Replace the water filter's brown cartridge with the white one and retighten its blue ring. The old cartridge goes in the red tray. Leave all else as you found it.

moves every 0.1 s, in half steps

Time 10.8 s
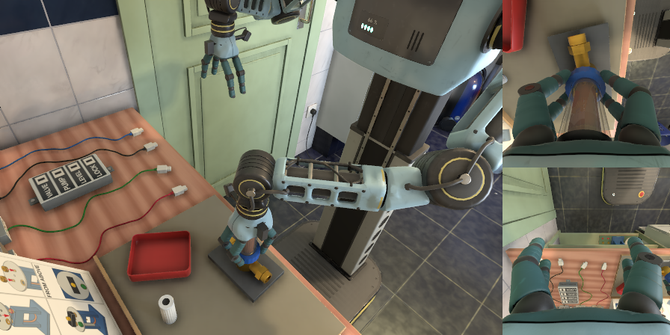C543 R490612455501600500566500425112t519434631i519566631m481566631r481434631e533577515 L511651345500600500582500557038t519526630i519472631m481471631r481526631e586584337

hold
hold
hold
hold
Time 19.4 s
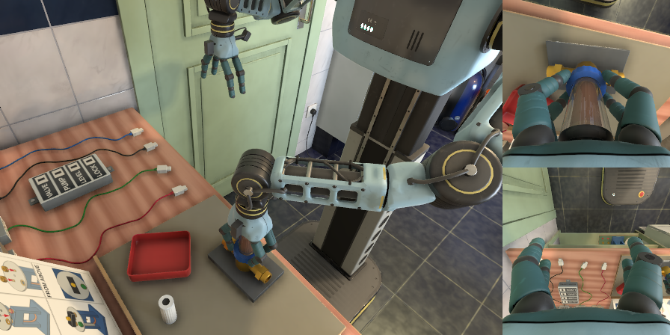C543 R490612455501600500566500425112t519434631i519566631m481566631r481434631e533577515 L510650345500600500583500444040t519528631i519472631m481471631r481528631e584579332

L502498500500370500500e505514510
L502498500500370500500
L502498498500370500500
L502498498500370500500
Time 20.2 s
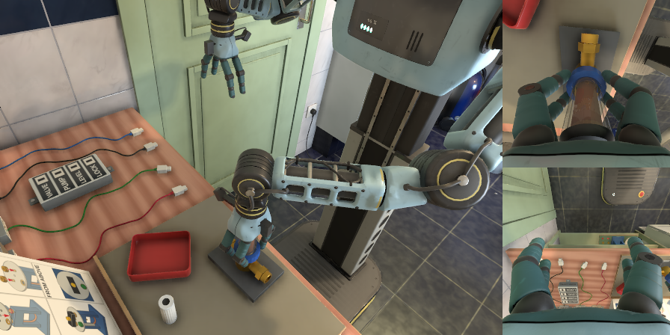C543 R490612455501600500566500425112t519434631i519566631m481566631r481434631e533578515 L510650345500600500557500582040t519528631i519472631m481472631r481528631e586585338

L502498500500370500500e505514520
L502498500500372500500
L502498500500372500500
L502498500500370500500
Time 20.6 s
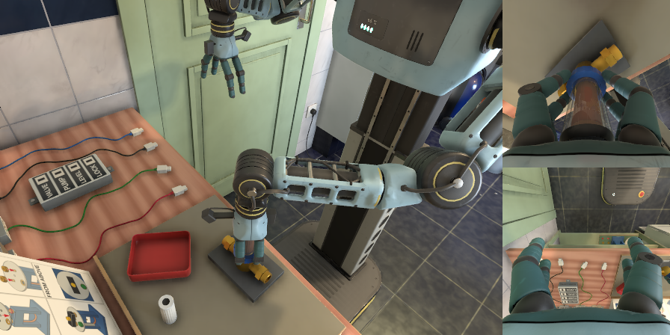C543 R490612455501600500566500425112t519434631i519566631m481566631r481434631e533578515 L510650345500600501484500599040t519528631i519472631m481472631r481528631e587588342

L502498500500370500500
L502498500500370500500
L502498500500374500500e501512526
L502498498500390500500
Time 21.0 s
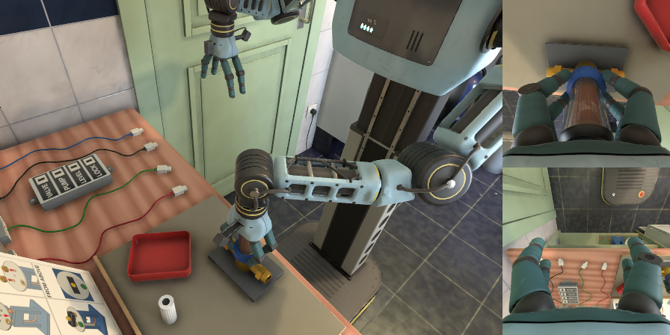C543 R490612455501600500566500425112t519434631i519566631m481566631r481434631e533578515 L510650345500600501420500560040t519528631i519472631m481472631r481528631e587591347

L502498498498412500500
L502498500498446500500
L502498500500474500500
hold
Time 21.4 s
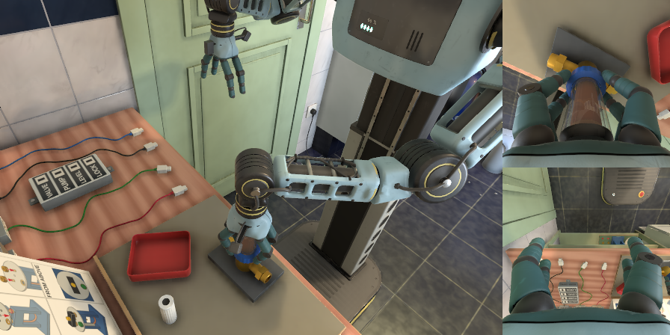C543 R490612455501600500566500425112t519434631i519566631m481566631r481434631e533577515 L510650345500600500405500533040t519528631i519472631m481472631r481528631e587592350

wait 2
Lt500495499i500508498m500508498r500492498
Lt499500500i500501500m500499500r500501500
Lt500502500i500498500m500498500r500502500
L504500498500504500500t500504500i500496500m500496500r500504500
L504500500500518500500
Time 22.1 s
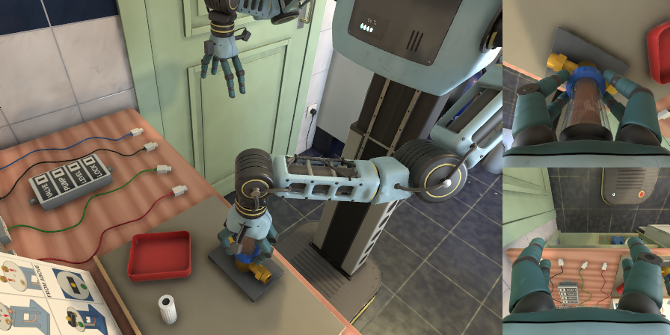C543 R490612455501600500566500425112t519434631i519566631m481566631r481434631e533577515 L510650345500600501406500533045t518531631i519469631m481469631r481531631e587592350

L504500500500538500500r500503500
L502498500500562502500
L502498500500584502500t500501500i500499500
L502498500500606502500e498486470
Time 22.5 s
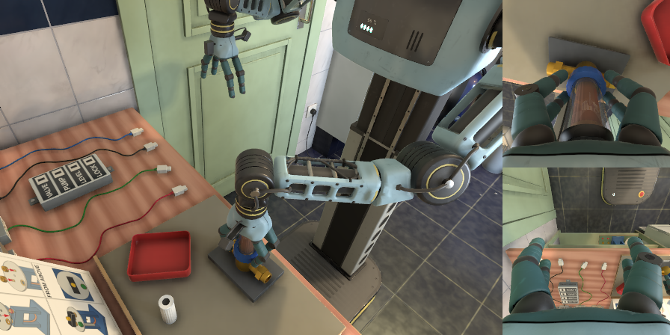C543 R490612455501600500566500425112t519434631i519566631m481566631r481434631e533577515 L510650345500600500421500561049t518533631i519467631m481467631r481533631e587591348

L504498500500622500500i500499500
L502498500500630500500
L504500500500632500500
L502500500500634502500
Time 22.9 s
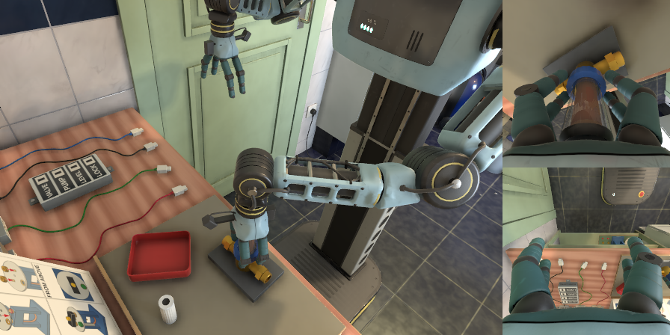C543 R490612455501600500566500425112t519434631i519566631m481566631r481434631e533577515 L510650345500600500483500599050t518533631i519467631m481467631r481533631e587589343

L504500498500634502500
L502498500500634500500e495478472
L504498500500634500500
L502498500500634500500
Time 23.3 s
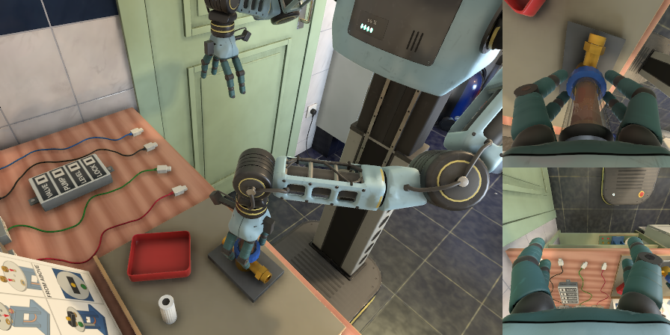C543 R490612455501600500566500425112t519434631i519566631m481566631r481434631e533578515 L510650345500600500559501580050t518533631i519467631m481467631r481533631e586585338

L502498500502634500500
L502498498500634500500
L504498500500634500500
L504498500500634500500
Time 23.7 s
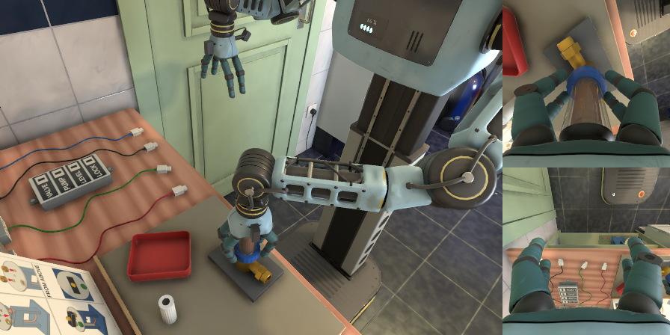C543 R490612455501600500566500425112t519434631i519566631m481566631r481434631e533578515 L510650345500600500599500513050t518533631i519467631m481467631r481533631e586582335

L504500500500634500500e491476482
L502498498500634500500
L502498500500634500500
L502498500500636500500
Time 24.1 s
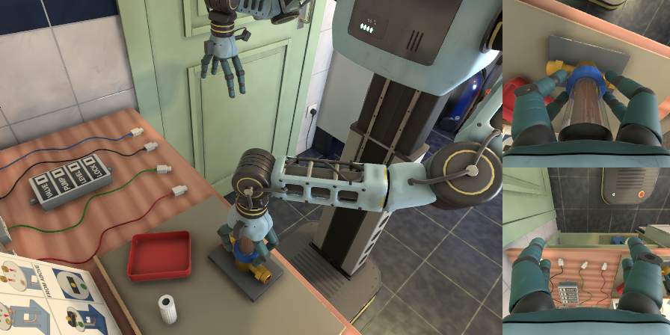C543 R490612455501600500566500425112t519434631i519566631m481566631r481434631e533577515 L510650345500600500578500438050t518533631i519467631m481467631r481533631e585579332

L502498500500636500500
L504500500500634500500
L504498500500634500500
L504500500500634500500
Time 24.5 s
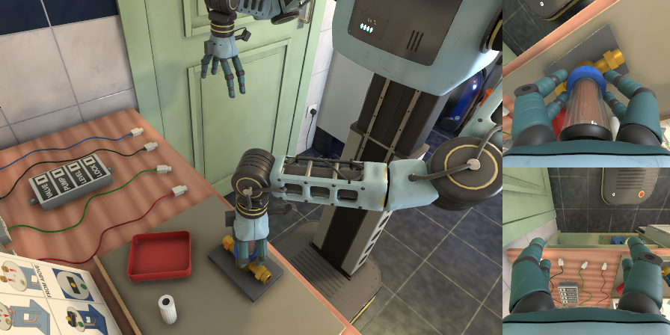C543 R490612455501600500566500425112t519434631i519566631m481566631r481434631e533577515 L510650345500600500510500400050t518533631i519467631m481467631r481533631e584576330

L502498500500634500500
L502500500500634500500e490478493
L502498500500634500500
L504498500500634500500
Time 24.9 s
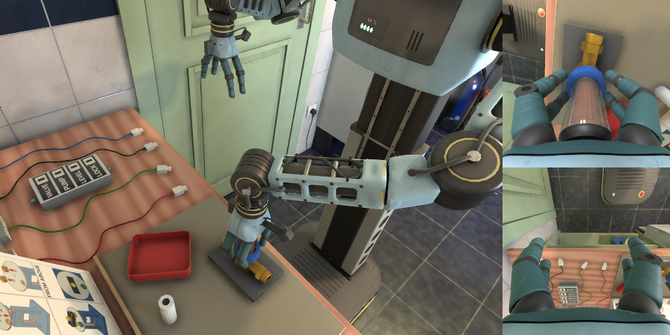C543 R490612455501600500566500425112t519434631i519566631m481566631r481434631e533577515 L510650345500600500435500424050t518533631i519467631m481467631r481533631e582573329

L502498500500632502500
L504500500500614502500
L502498500500592502500
L502498500500556500500
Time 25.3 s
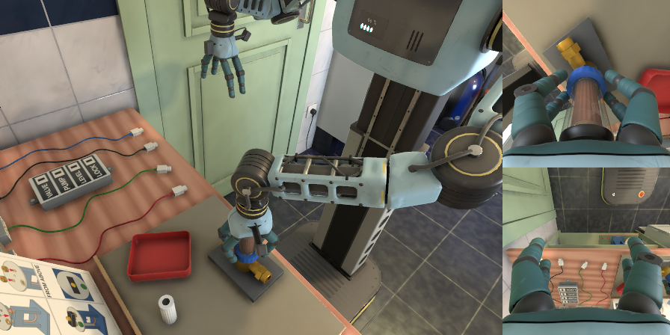C543 R490612455501600500566500425112t519434631i519566631m481566631r481434631e533577515 L510650345500600500401500484050t518533631i519467631m481467631r481533631e582571328

L502498500500528500500
hold
hold
hold
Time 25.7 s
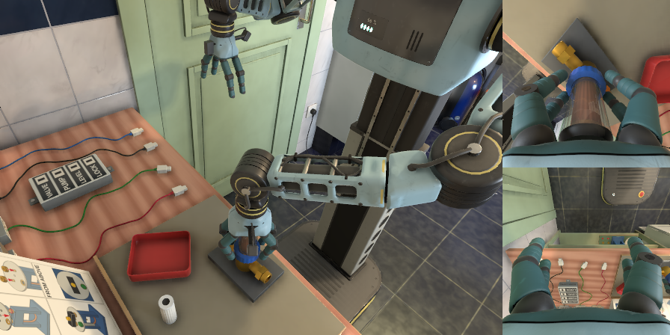C543 R490612455501600500566500425112t519434631i519566631m481566631r481434631e533577515 L510650345500600500400500496050t518533631i519467631m481467631r481533631e581570328

Lt500495500i500505500m500505500r500495500
L504500500500496500500
L504500500500482500500t500495500i500505500m500505500r500495500
L502500500500462500500t500501500i500505500m500499500r500499500
L502498500500438500500t500497499m500505499r500495499
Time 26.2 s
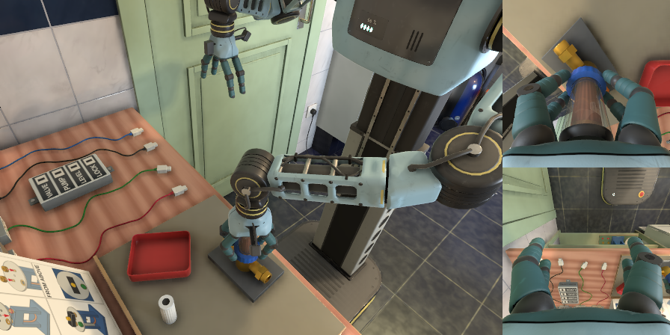C543 R490612455501600500566500425112t519434631i519566631m481566631r481434631e533577515 L510650345500600500401500487044t518530631i519470631m481469631r481530631e581571328

L502498500500416500500t500493499i500510498m500512498r500489498
L502498500500394500500t500488498i500516496m500518496r500483496e502506504
L502498500500378500500i500516496r500483496
L504498500500370500500i500516496
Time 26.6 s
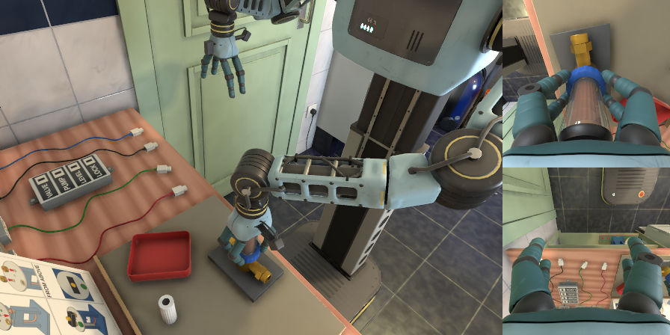C543 R490612455501600500566500425112t519434631i519566631m481566631r481434631e533577515 L510650345500600500424500435040t519528631i519471631m481471631r481528631e582572328

L504498500500366500500
L502498500500366500500
L502498500500364500500
L502498500500364500500
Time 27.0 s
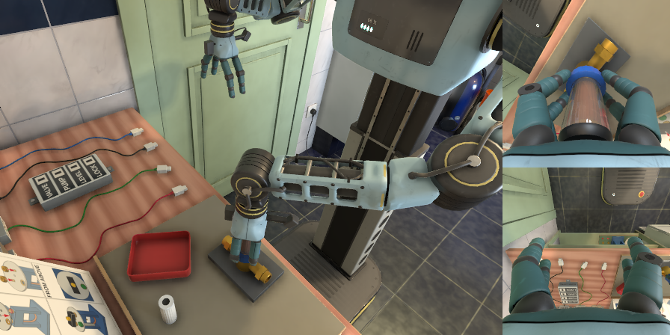C543 R490612455501600500566500425112t519434631i519566631m481566631r481434631e533577515 L510650345500600500494500400040t519528631i519471631m481471631r481528631e583575330

L502498500500364500500e504514508
L502498500500366500500
L502498500500366500500
L502498500502366500500
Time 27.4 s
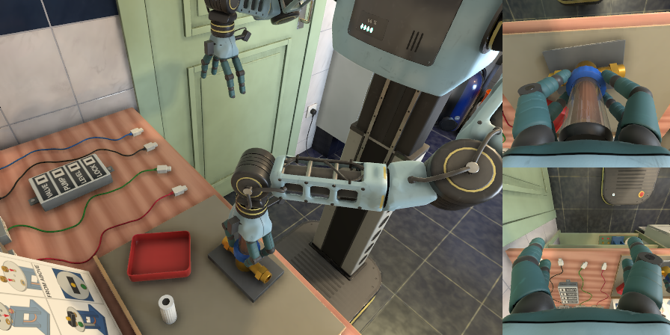C543 R490612455501600500566500425112t519434631i519566631m481566631r481434631e533578515 L510650345500600500568500427040t519528631i519471631m481471631r481528631e584578331

L502498500502364500500
L502498500500364500500
L502498500500364500500e505514514
L502498500500366500500
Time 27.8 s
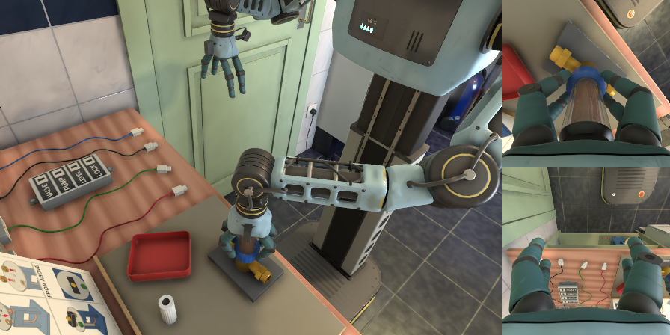C543 R490612455501600500566500425112t519434631i519566631m481566631r481434631e533578515 L510649345500600500600500498040t519528631i519472631m481472631r481528631e585581334

L502498498500366500500
L502498498500366500500
L502498500500364500500
L502500500500364500500
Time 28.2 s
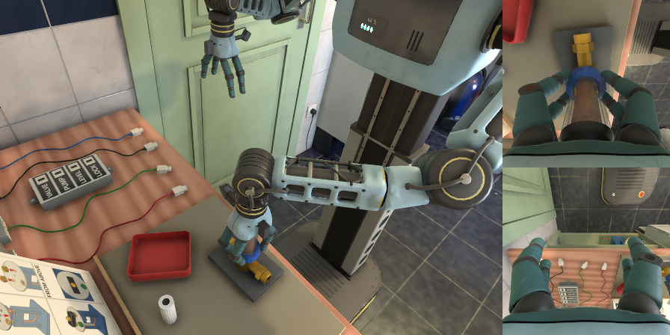C543 R490612455501600500566500425112t519434631i519566631m481566631r481434631e533577515 L510649345500600500571499571040t519528631i519472631m481472631r481528631e586585337

L502498498500364500500
L502498500500366500500e503516520
L502498500500366500500
L502498498500366500500
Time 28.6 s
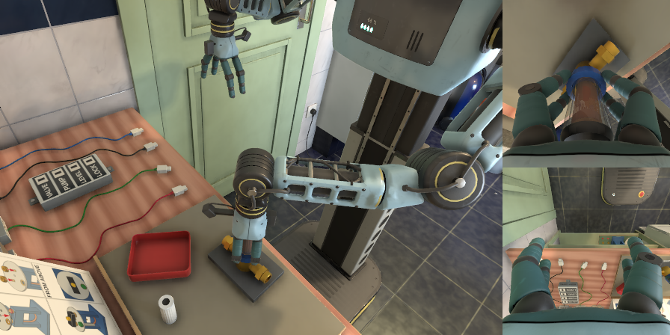C543 R490612455501600500566500425112t519434631i519566631m481566631r481434631e533578515 L510649345500600501498499600040t519528631i519472631m481472631r481528631e587588341

L502498500500366500500
L502498500500364500500
L502500500500368500500e499512528
L502500500500386500500
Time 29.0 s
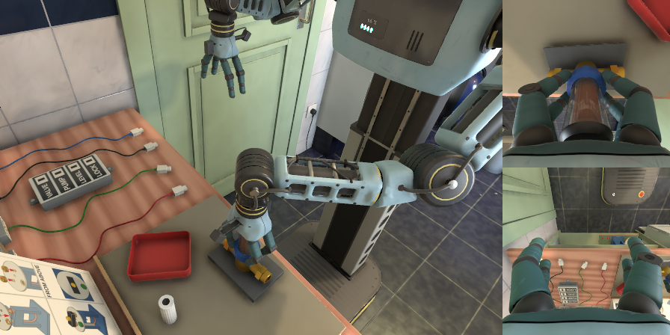C543 R490612455501600500566500425112t519434631i519566631m481566631r481434631e533578515 L510649345500600501427499568040t519528631i519472631m481472631r481528631e587591346

L502498500500410500500
L504500498500444500500
L502500498500472500500
hold
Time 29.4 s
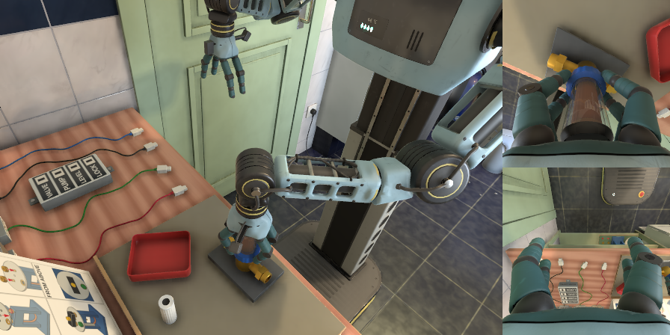C543 R490612455501600500566500425112t519434631i519566631m481566631r481434631e533577515 L510649345500600501406500533040t519528631i519472631m481472631r481528631e587592349

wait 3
Lt500495499i500508498m500508498r500492498
Lt500501500i500501500m500501500r500501500
L502500500500502500500t500502500i500498500m500498500r500502500
L504500500500506500500t500504500i500496500m500496500r500504500
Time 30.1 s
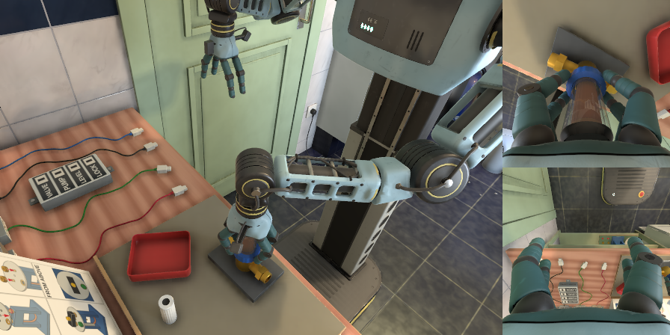C543 R490612455501600500566500425112t519434631i519566631m481566631r481434631e533577515 L510649345500600501405500532044t519530631i519470631m481470631r481530631e587592349

L502500500500518500500i500496500
L502498500500536500500t500503500m500497500r500503500
L502498500500562500500
L504498500500584500500
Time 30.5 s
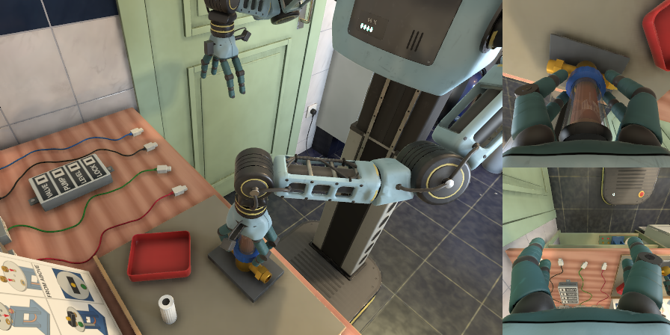C543 R490612455501600500566500425112t519434631i519566631m481566631r481434631e533577515 L510649345500600500416500555050t519533631i519467631m481467631r481533631e587591348

L504498500500606502500
L504500500500622502500e500484468
L502498500500630502500
L504500498500634500500
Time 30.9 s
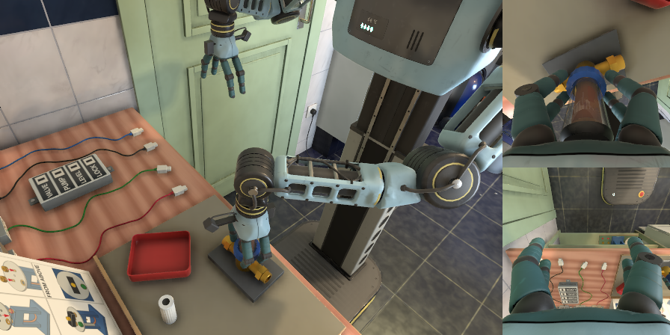C543 R490612455501600500566500425112t519434631i519566631m481566631r481434631e533577515 L510649345500600500473500596050t519533631i519467631m481467631r481533631e587589343

L502498500500634500500
L502498500500634500500
L504498500500634500500
L504498498500634500500e495478472
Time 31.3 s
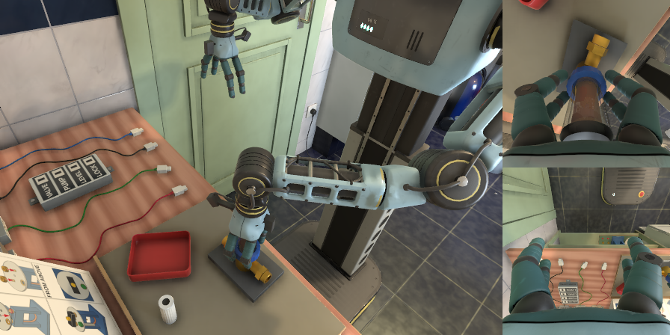C543 R490612455501600500566500425112t519434631i519566631m481566631r481434631e533577515 L510649345500600500551500586050t519533631i519467631m481467631r481533631e586586339

L504500500502634500500
L502500500502634500500
L502498500502636500500
L502498500500636502500
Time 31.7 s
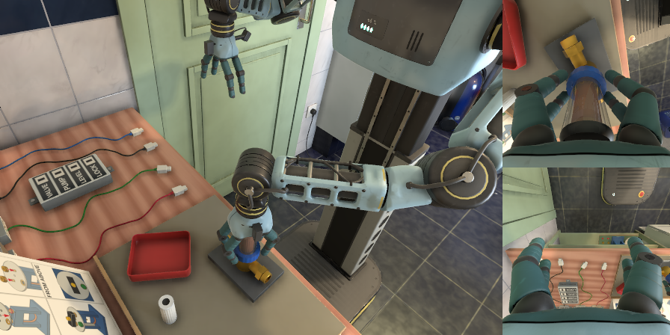C543 R490612455501600500566500425112t519434631i519566631m481566631r481434631e533577515 L510649345500600500597500523050t519533631i519467631m481467631r481533631e586582335

L502498500500634502500
L504498500500634500500
L504500500500634500500
L502500500500636500500e489476485
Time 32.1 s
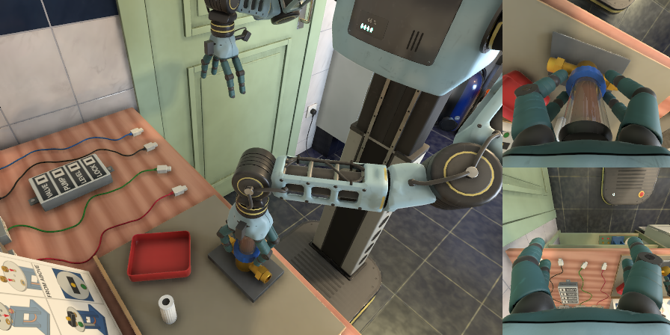C543 R490612455501600500566500425112t519434631i519566631m481566631r481434631e533577515 L510649345500600500584500446050t519533631i519467631m481466631r481533631e585580332

L502498500500636500500
L502498500500634500500
L504498500500634500500
L504500500500634500500
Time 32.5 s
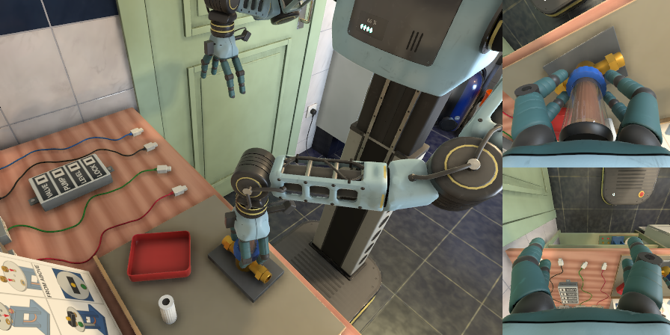C543 R490612455501600500566500425112t519434631i519566631m481566631r481434631e533578515 L510649345500600500519500402050t519533631i519467631m481466631r481533631e584576330

L502498500500634502500
L502498500500634500500
L502498500500636500500
L502498500500636500500e488478495
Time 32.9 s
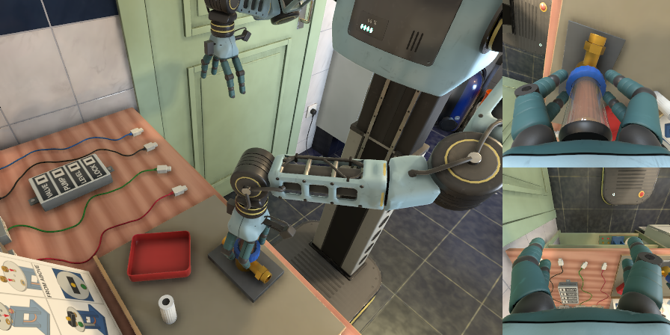C543 R490612455501600500566500425112t519434631i519566631m481566631r481434631e533578515 L510649345500600500442500418050t519533631i519467631m481466631r481533631e582573329

L504500500500634502500
L504498498500630502500
L504498500500614502500
L502498500500592500500
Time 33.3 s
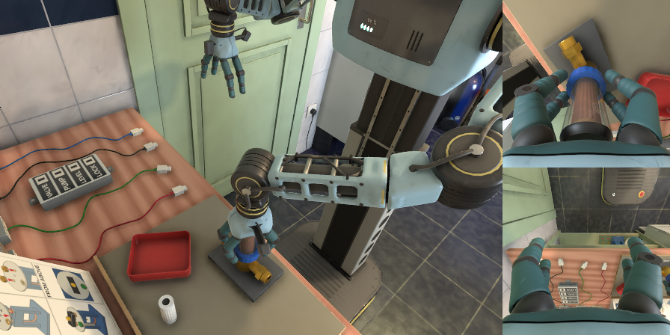C543 R490612455501600500566500425112t519434631i519566631m481566631r481434631e533577515 L510649345500600500402500478050t519533631i519467631m481466631r481533631e582570327

L502500500500558500500
hold
hold
hold
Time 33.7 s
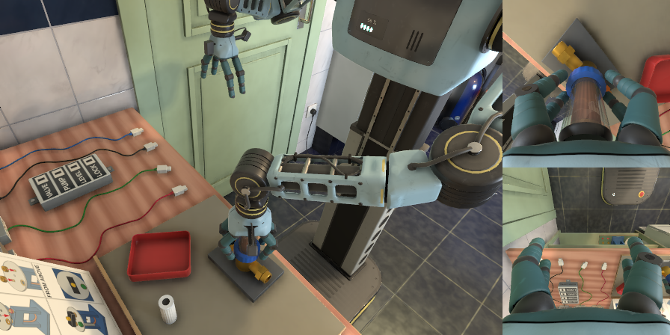C543 R490612455501600500566500425112t519434631i519566631m481566631r481434631e533577515 L510649345500600500400500497050t519533631i519467631m481466631r481533631e581570328

L504498500
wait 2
Lt500495500i500505500m500505500r500495500
L502498500500496500500
L502498500500482500500t500495500i500505500m500505500r500495500
L502498500500464500500t500501500i500505500m500501500r500499500
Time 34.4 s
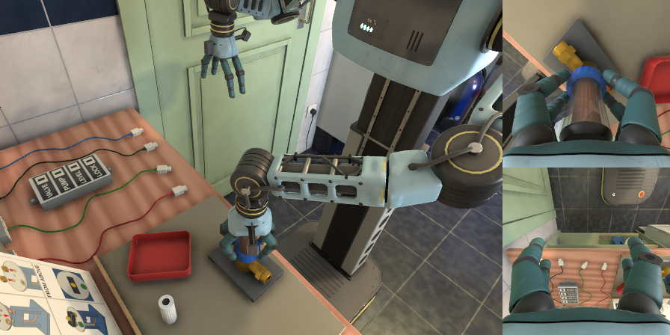C543 R490612455501600500566500425112t519434631i519566631m481566631r481434631e533577515 L510649345500600500400500493043t519530631i519470631m481469631r481530631e581570327

L502498500500438500500t500497499i500505499m500505499r500496499
L504496500500416500500t500493499i500511498m500512498r500489498
L502496500500394500500t500489498i500517496m500518496r500483496
L502496500500378500500r500483496e504508502
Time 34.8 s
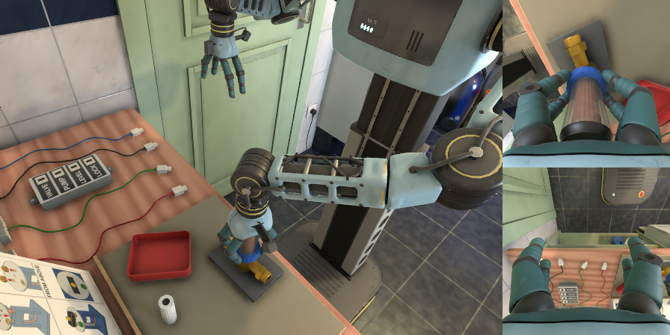C543 R490612455501600500566500425112t519434631i519566631m481566631r481434631e533577515 L510649345500600500413500451040t519528631i519472631m481471631r481529631e582572328

L502496500500370500500t500490498
L502496500500366500500i500517495
L502496500500364500500
L502496500500364500500
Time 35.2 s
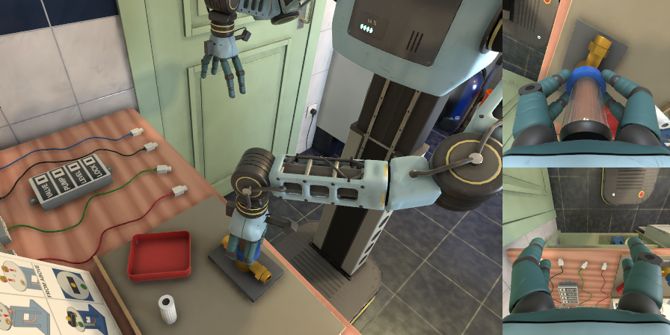C543 R490612455501600500566500425112t519434631i519566631m481566631r481434631e533578515 L510649345500600500474500404040t519528631i519472631m481471631r481528631e583574329

L502496500500364500500
L502496500500366500500
L502496500500366500500e503512510
L502496500500366500500
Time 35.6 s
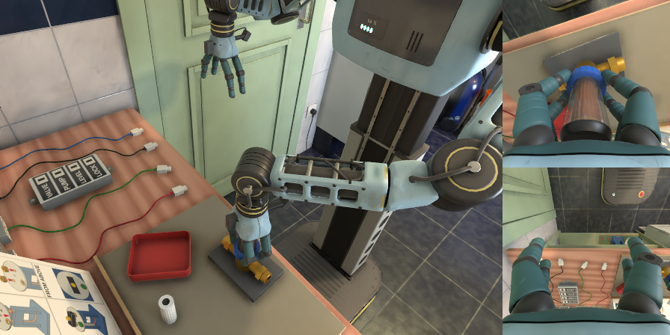C543 R490612455501600500566500425112t519434631i519566631m481566631r481434631e533578515 L510649345500600500551500414039t519528631i519472631m481472631r481528631e584577331

L502496498500364500500
L502496498500364500500
L502496498500364500500
L502496498500364500500
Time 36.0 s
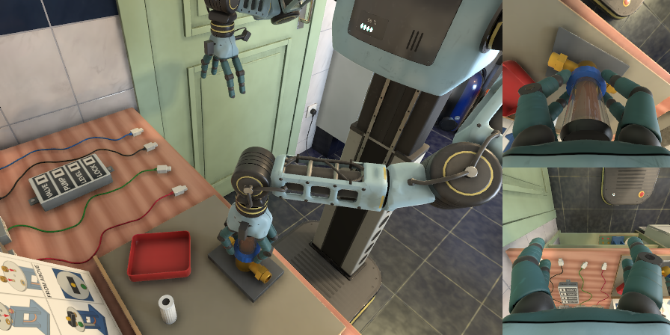C543 R490612455501600500566500425112t519434631i519566631m481566631r481434631e533577515 L510649345500600500597500478040t519528631i519472631m481472631r481528631e585580333

L502496498500366500500e505514514
L504496500500366500500
L504496500500366502500
L504496500500364502500
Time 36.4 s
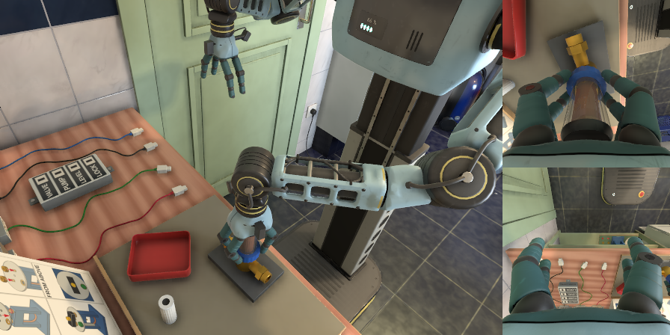C543 R490612455501600500566500425112t519434631i519566631m481566631r481434631e533577515 L510649345500600500584500555040t519528631i519472631m481472631r481528631e586583336

L504496500500364500500
L504496500500364500500
L504496500500364500500e501516520
L502496500500366500500
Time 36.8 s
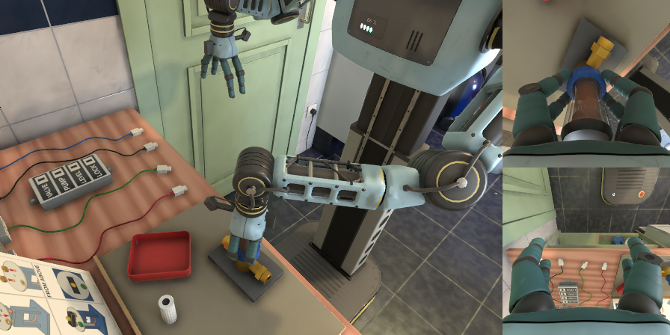C543 R490612455501600500566500425112t519434631i519566631m481566631r481434631e533577515 L510649345500600500518500598039t519528631i519472631m481472631r481529631e587587340

L504496500500366500500
L504496500500366500500
L502496500500364500500
L502496500500368500500
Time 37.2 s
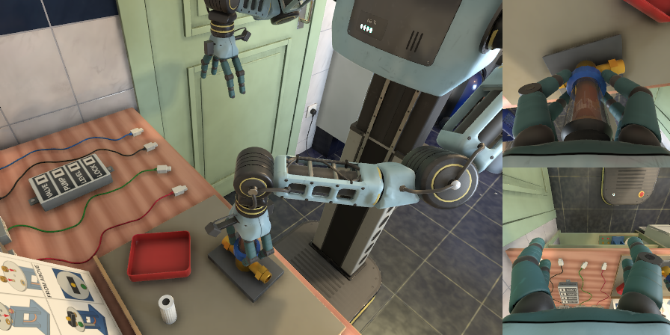C543 R490612455501600500566500425112t519434631i519566631m481566631r481434631e533578515 L510649345500600501442500581039t519528631i519472631m481472631r481529631e587590345

L502496500500386500500e499510524
L502496500498410500500
L504498500498444500500
L504500500500472500500
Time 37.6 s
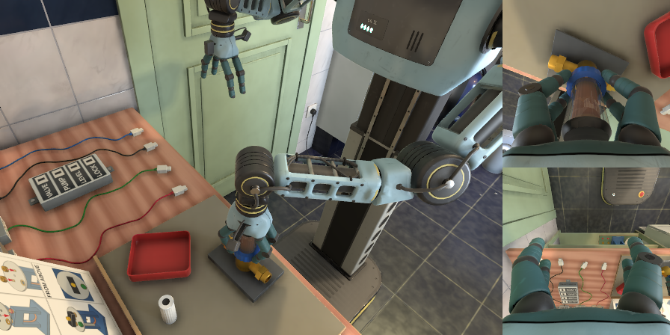C543 R490612455501600500566500425112t519434631i519566631m481566631r481434631e533578515 L510648345500600500407500536039t519528631i519472631m481472631r481529631e587592348

hold
hold
hold
L502502500t499493498i500512497m500512497r500487497
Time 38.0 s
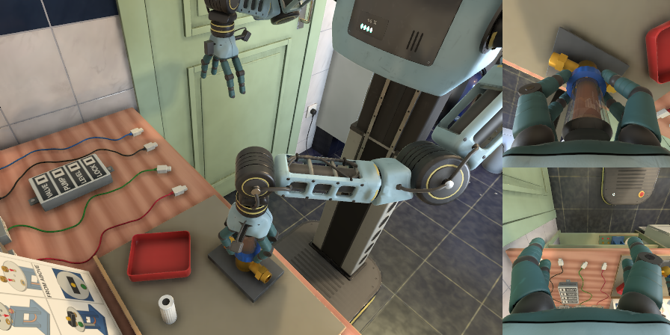C543 R490612455501600500566500425112t519434631i519566631m481566631r481434631e533578515 L510648345500600500405500532039t519528631i519472631m481472631r481529631e587592349

L502504500t500498499i500504499m500504499r500496499
Lt500501500i500499500m500499500r500501500
Lt500503500i500497500m500497500r500503500
Lt500505500i500495500m500495500r500505500
Lt500506500i500494500m500494500r500506500
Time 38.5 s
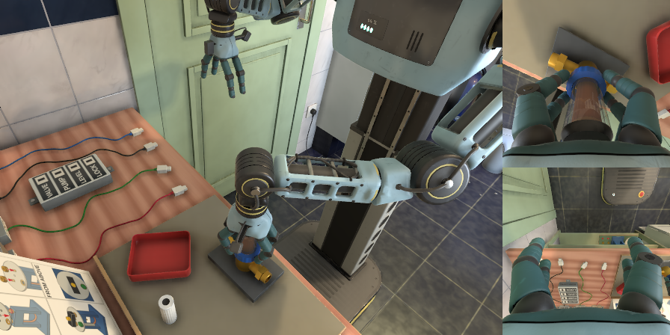C543 R490612455501600500566500425112t519434631i519566631m481566631r481434631e533578515 L510649345500600500405500532046t519531630i519469631m481469631r481532631e587592349

L502494500500504500500i500495500
L502486500500506500500t500502501m500498500r500502500
L504476500500512500500i500499500
L504472500500514500500
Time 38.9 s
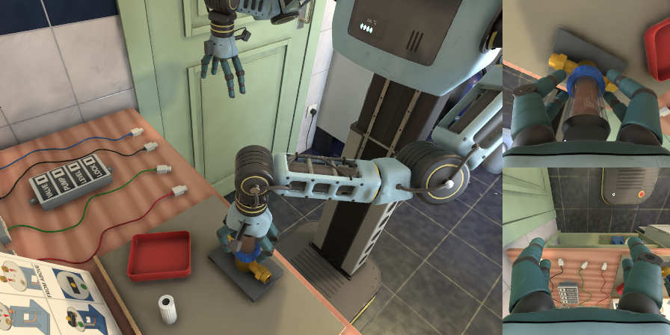C543 R490612455501600500566500425112t519434631i519566631m481566631r481434631e533578515 L510647345500600500406500535055t519536631i519465631m481465631r481535631e587592348

L504474500500514500500
L502478500500510502500
L502486500500506500500
hold
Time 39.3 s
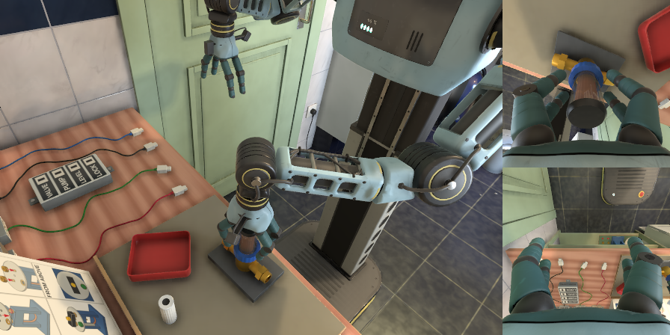C543 R490612455501600500566500425112t519434631i519566631m481566631r481434631e533578515 L510643345500600500409500542055t519535631i519465631m481465631r481535631e587591347

hold
L504500500
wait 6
Lt499495500i500505500m500505500r500495500
hold
